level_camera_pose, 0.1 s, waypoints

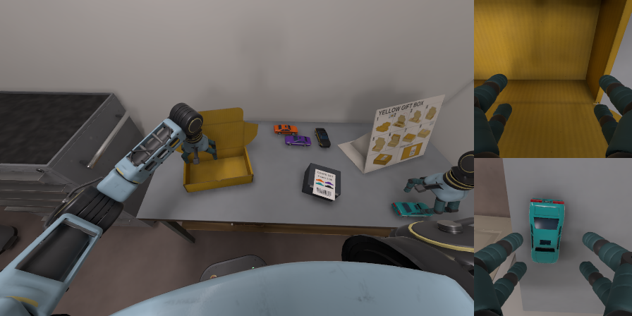R 645 529 216, 19 98 1, -7 0 100, 61, tips 19 -39 131, 19 39 131, -19 39 131, -19 -39 131. L -145 500 388, -3 98 19, -99 0 -16, 95, tips 18 56 131, 19 -56 131, -19 -56 131, -19 56 131. Base. Head -12 53. Camera 621, 0 80 60, 100 0 0
R661632304519598501493500600061t500500500i500500500m500500500r500500500 L464625347497598519401500484095t500500500i500500500m500500500r500500500 B500500500 E500500

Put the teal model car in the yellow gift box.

R664633303521598501497500600061m500501500 L463625347497598519401500484095 E499499
